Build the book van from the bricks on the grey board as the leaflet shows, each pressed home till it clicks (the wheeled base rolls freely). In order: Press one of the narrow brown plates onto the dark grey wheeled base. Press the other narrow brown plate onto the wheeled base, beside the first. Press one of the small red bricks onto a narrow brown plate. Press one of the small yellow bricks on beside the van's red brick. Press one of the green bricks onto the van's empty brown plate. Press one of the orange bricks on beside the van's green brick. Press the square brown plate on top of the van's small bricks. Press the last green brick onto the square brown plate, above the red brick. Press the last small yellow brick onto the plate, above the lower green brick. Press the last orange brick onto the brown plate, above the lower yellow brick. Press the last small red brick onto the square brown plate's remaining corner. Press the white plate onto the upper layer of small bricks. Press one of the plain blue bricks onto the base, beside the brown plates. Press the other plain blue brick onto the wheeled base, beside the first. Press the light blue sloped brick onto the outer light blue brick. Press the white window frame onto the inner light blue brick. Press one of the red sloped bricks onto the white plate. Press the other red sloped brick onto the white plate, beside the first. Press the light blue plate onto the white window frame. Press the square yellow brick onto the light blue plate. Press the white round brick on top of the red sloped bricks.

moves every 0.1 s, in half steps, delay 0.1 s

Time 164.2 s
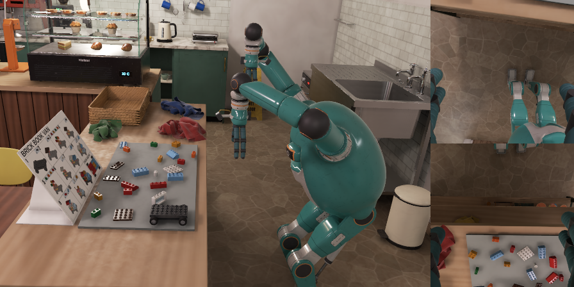C523 R542611669500600500509500400126t500425646i512574647m488574647e557583735 L527644581501600500491500600126t500575645i512426647m488426647e580601530

hold
R502494499e490504497 L500494500e496504498
R504480499e474508493 L503480500e489506496
R503466500500500503500e470498491 L503464500500500503500e488498494
R503452500e485478491 L500450500e489486499
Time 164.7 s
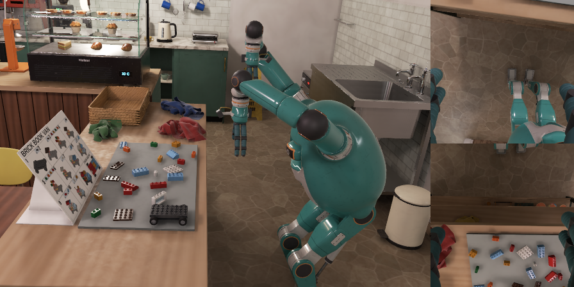C523 R543607669499600500509500400126t500425646i512574647m488574647e553584734 L528639581500600500491500600126t500575645i512426647m488426647e578601529

R506442501e501462492 L503440500e488480504
R506450501501500502500e509458495 L503448500500500500500e494476505
R503458500e512458499 L503458500e501470504
R502462499e513460500 L501462502498500501500e504468505
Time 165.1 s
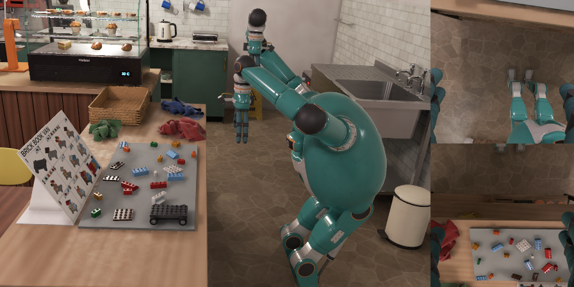C523 R544595669498600500509500400126t500425646i512574647m488574647e555575732 L528627581499600500491500600126t500575645i512426647m488426647e577595530

R502462499e514460502 L500462500e505468506
R500460500498500501500e517458499 L500460500e506466508
R500462500e520460500 L500462500e509468508
R497468500e518466496 L500470500e506476511
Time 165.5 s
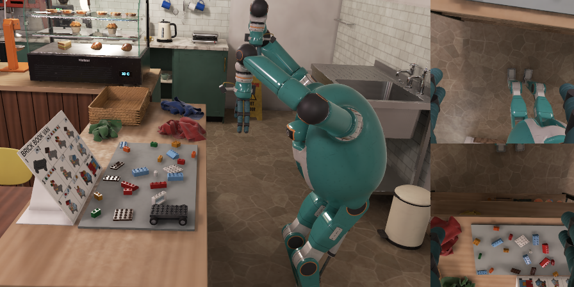C523 R544586669497600499509499400126t500425646i512574647m488574647e558566732 L528618581498600500490500600126t500575645i512426647m488426647e578588532

R494476499500500497500e519468495 L497478500e506482513
R489490499e520474497 L492492499500500497500e505490516
R486506498500500497500e509492498 L492510499501500494500e496506511
R490510500500500497500
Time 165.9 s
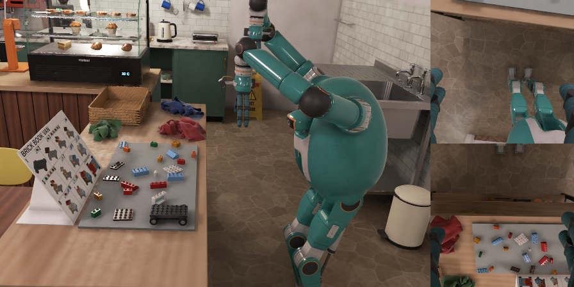C523 R543583669499600499509499400126t500425646i512574647m488574647e562560731 L527616581500600500491500600126t500575645i512426647m488426647e579586535

hold
hold
hold
L536496487e537482476
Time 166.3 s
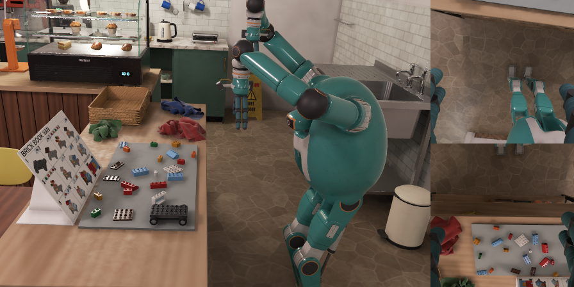C523 R542584669500600500509500400126t500425646i512574647m488574647e561561731 L527617581501600500491500600126t500575645i512426647m488426647e578587535

L569498471e573468453
L596498460e592476443
L611502454e600496439
L615498453e608498446
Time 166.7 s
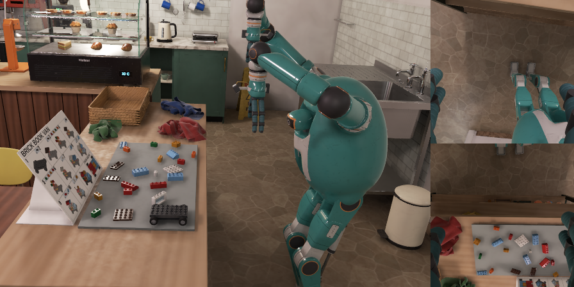C523 R542584669500600499509499400126t500425646i512574647m488574647e562561731 L546617573500600500491500600126t500575645i512426647m488426647e597582523

L612502455502500499500
L599498461
L581498467
L546498481
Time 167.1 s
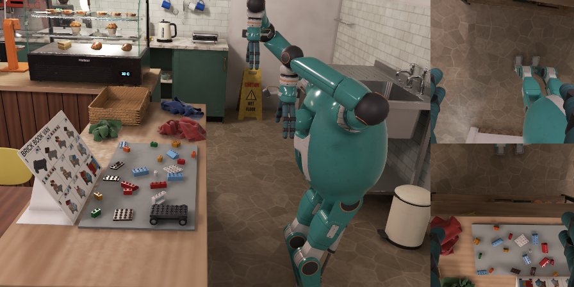C523 R542584669500600499509499400126t500425646i512574647m488574647e561561731 L568617564500600500491500600126t500575645i512426647m488426647e620583516

hold
L500500500
hold
hold
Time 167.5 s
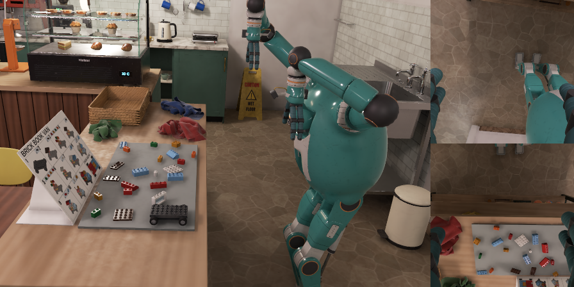C523 R542584669500600500509500400126t500425646i512574647m488574647e561561731 L570617563501600500491500600126t500575645i512426647m488426647e622583515

hold
hold
hold
hold
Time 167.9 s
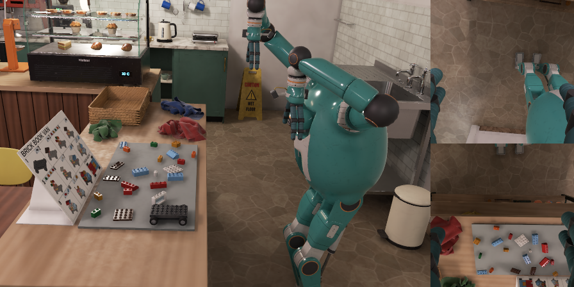C523 R542584669500600500509500400126t500425646i512574647m488574647e562561731 L570617563501600500491500600126t500575645i512426647m488426647e622583515

hold
hold
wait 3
B504502506
B510505517
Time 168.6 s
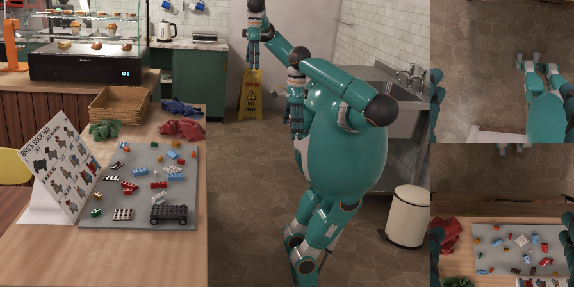C523 R542584668500600499510499400126t500425646i512574647m488574647e560561731 L571617563501600500490500599126t500575645i512426647m488426647e622583515

B518510530
L493502495 B525514541
B530517551
B535520559
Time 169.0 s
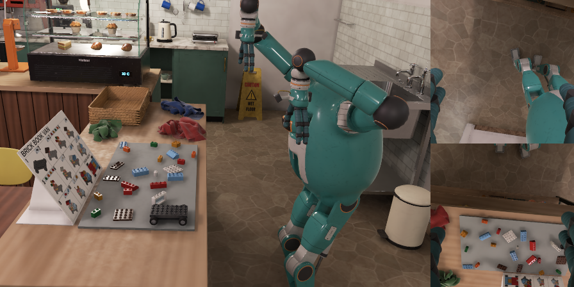C523 R530584650500600499522499402126t500425646i512574647m488574647e542561715 L571617549501600500478500598126t500575645i512426647m488426647e628583508

B539523566
B542525571
B543526574
B544526575
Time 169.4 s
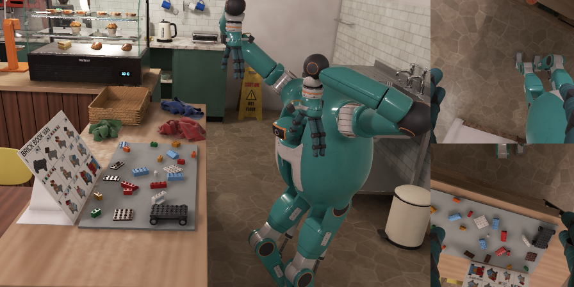C523 R516584615500600499542500409126t500425646i512574647m488574647e514561680 L578617525500600500458500591126t500575645i512426647m488426647e643583497

B543526575
B542525572
L503500500 B539523567
B535520560
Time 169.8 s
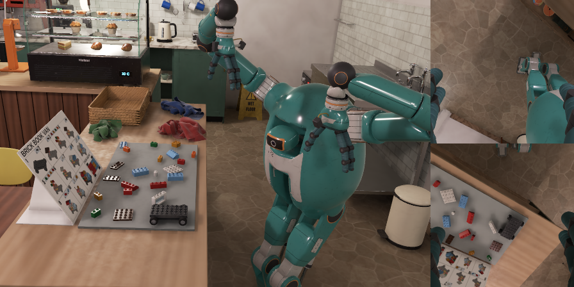C523 R510584576500600500561500421126t500425646i512574647m488574647e493561639 L590617502500600501439500579126t500575645i512426647m488426647e659583489

B530517552
B525514542
B518510531
B511506519
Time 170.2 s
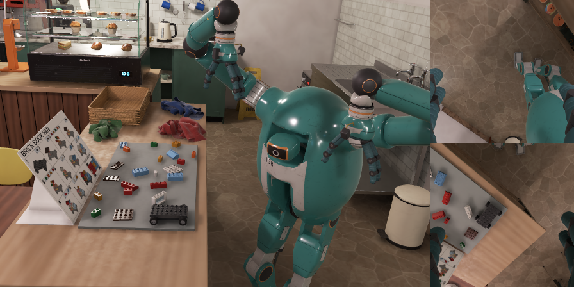C523 R510584552500600500571500430126t500425646i512574647m488574647e485561613 L600617489500600501429500570126t500575645i512426647m488426647e670583486

hold
hold
hold
hold
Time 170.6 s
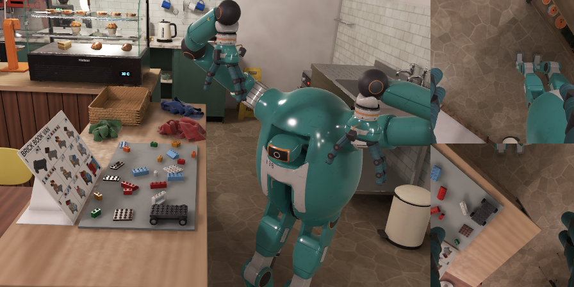C523 R511583551500600499572500431126t500425646i512574647m488574647e485561611 L601617489500600501428500569126t500575645i512426647m488426647e671583486

hold
hold
hold
hold
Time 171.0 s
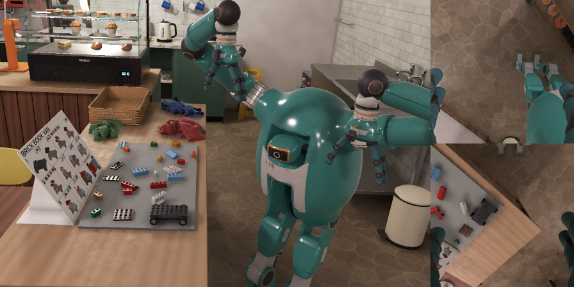C523 R510584550500600500572500431126t500425646i512574647m488574647e484561610 L601617489500600501428500569126t500575645i512426647m488426647e671583486

hold
hold
R484508512500502500500t500504500i500496500m500496500e494498522
R467516529500504500500t500512500i500488500m500488500e488498550
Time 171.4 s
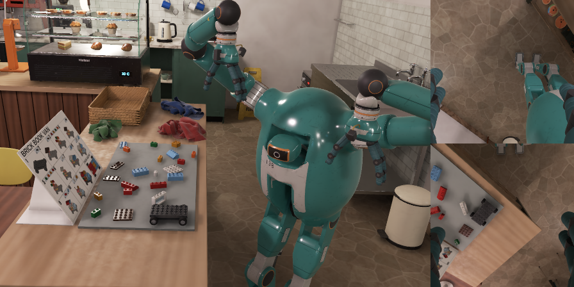C523 R509584551500600500572500430126t500426646i512573647m488573647e484561612 L601617489500600501428500569126t500575645i512426647m488426647e671583486

R448532544500508500500e483502572
R437548552500512500500t500510499i500490499m500490499e477514577
R427562560500516500500t500507500i500489500m500489500e467536584
R421568565500518500500t500506500i500489500m500489500e470544587
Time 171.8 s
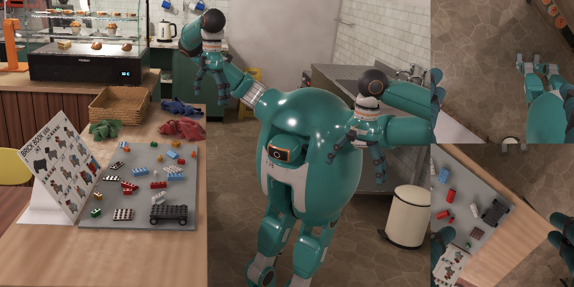C523 R496595562500600500565500424100t500440646i512558647m488558647e478565629 L601617489500600501428500569126t500575645i512426647m488426647e671584486

R421570567500522500500t500506500i500488500m500488500
R421574567500524500500t500506500i500489498m500489498
R419576566500526500500t500507500i500488493m500488493
R421574565500528500500t500508500i500488488m500488488
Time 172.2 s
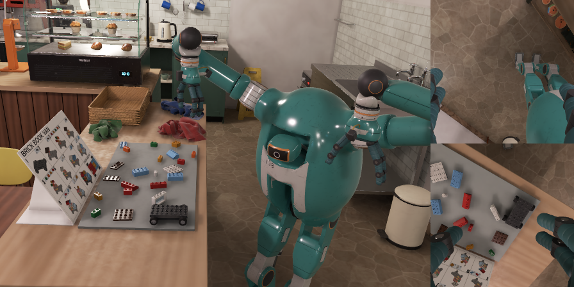C523 R478611577500600499550499414078t500447646i512542644m488542644e475575648 L601617489500600501428500569126t500575645i512426647m488426647e671583486

R421574565500530500500t500509497i500495493m500495493
R421574565500530500500t500509494i500497494m500497494
R421576565501530502500t500509490
R421576565501532502500t500506493
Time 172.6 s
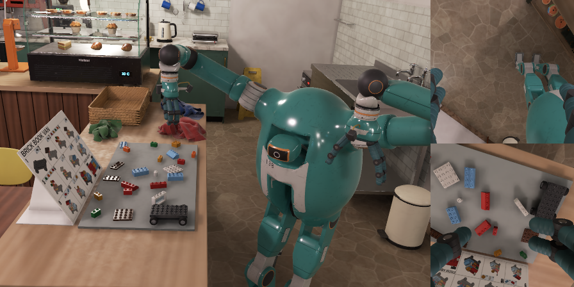C523 R460628592500600500529500404058t500460640i512535635m488535635e476584663 L601617489500600501428500569126t500575645i512426647m488426647e671583486

R421576565500532500500t500504494
R421576565500532500500t500503499i500499500m500499500
R421576565501530502500t500503502i500496499m500496499
R423576563501530502500t500500499i500501500m500501500
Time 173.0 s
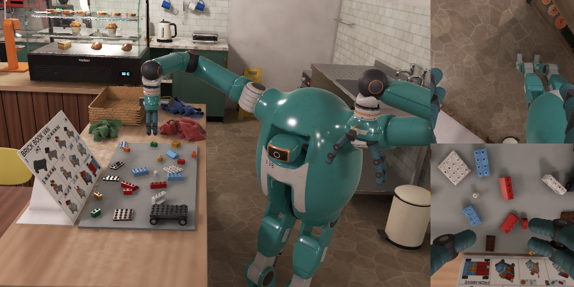C523 R443645606500600500505500400052t500465636i512533634m488533634e479588671 L601617489500600501428500569126t500575645i512426647m488426647e671583486

R423576563500530500500t500500497i500501500m500501500
R420576563498528501500
R421578565500526503500i500501500m500501500
R421578565501524502500
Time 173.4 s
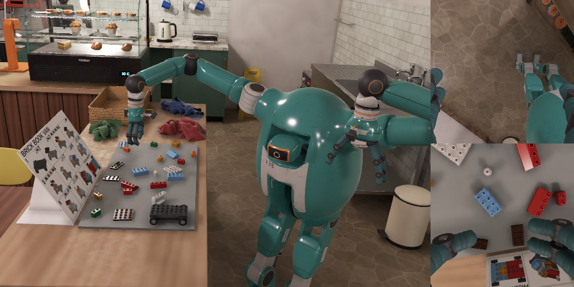C523 R425662621500600500483500401052t500465633i512534634m488534634e478592672 L601617489500600501428500569126t500575645i512426647m488426647e671583486

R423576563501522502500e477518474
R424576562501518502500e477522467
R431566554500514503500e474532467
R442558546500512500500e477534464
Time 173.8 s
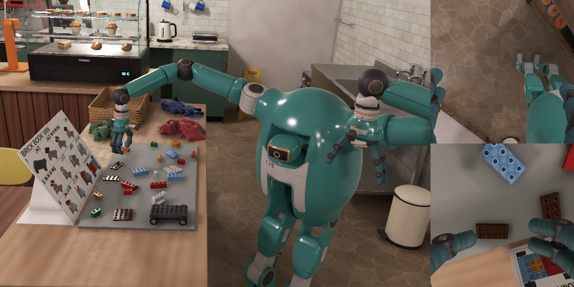C523 R409678634500600500469500405053t500465633i512534634m488534634e473598665 L601617489500600501428500569126t500575645i512426647m488426647e671583486

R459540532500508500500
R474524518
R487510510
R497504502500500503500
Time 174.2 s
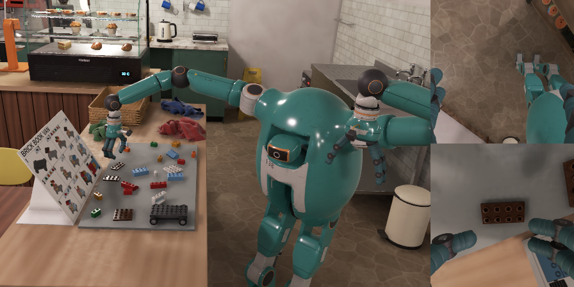C523 R402685639501600500466500406053t500465633i512534634m488534634e470603660 L601617489500600501428500569126t500575645i512426647m488426647e671583486

hold
hold
R507488489500504500500
R517478476500508500500
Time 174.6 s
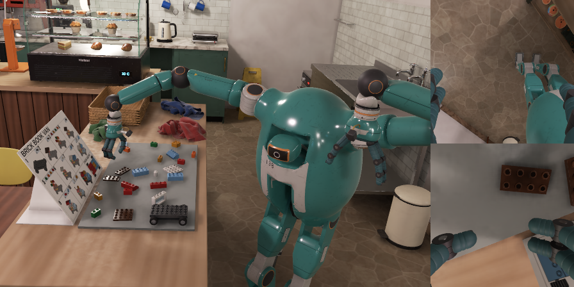C523 R403684639500600500464500407053t500465633i512534634m488534634e470602661 L601617489500600501428500569126t500575645i512426647m488426647e671583486

R532488457500514500500
R541506445500520500500
R534512453499516498500
R522512470499508498500
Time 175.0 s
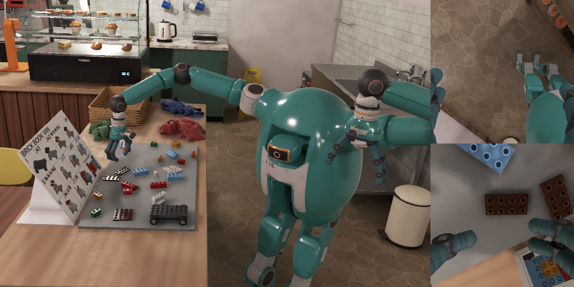C523 R410684629500600500454500411053t500465633i512534634m488534634e471599663 L601617489500600501428500569126t500575645i512426647m488426647e671583486

R510508487
hold
R500500500
hold
R500504500
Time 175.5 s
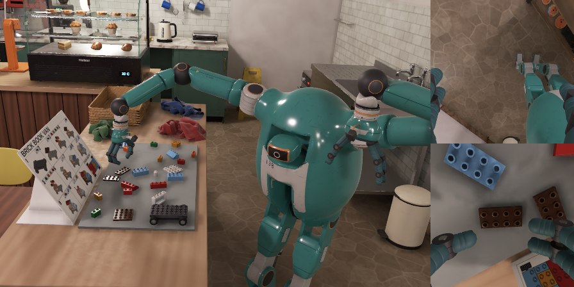C523 R411685627500600500453500412053t500465633i512534634m488534634e471599663 L601617489500600501428500569126t500575645i512426647m488426647e671583486

R500526500
R498546501
R498550501
R501542502
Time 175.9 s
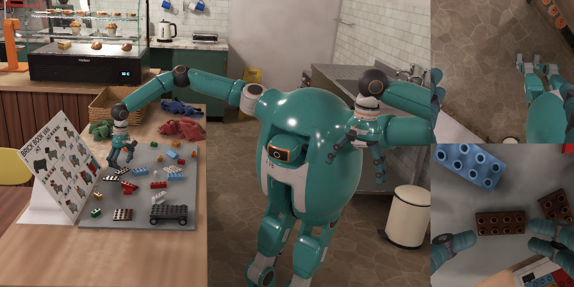C523 R411691627500600500453500412053t500465633i512534634m488534634e470602661 L601617489500600501428500569126t500575645i512426647m488426647e671583486

R501530502
R500516500
R500510500
hold
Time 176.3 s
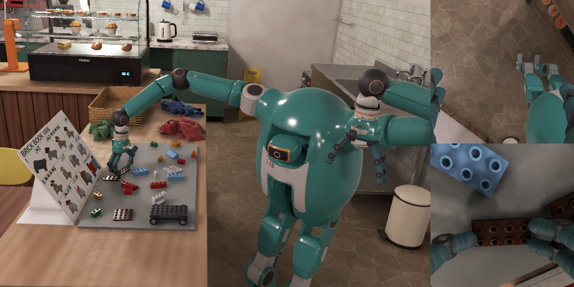C523 R411696627500600500453500412052t500465631i512535634m488535634e469604660 L601617489500600501428500569126t500575645i512426647m488426647e671583486

Rt500499502
R499508498500500500500
Rt500498503
Rt500503499i500496497m500496497
R500504500t500511498i500488497m500488497
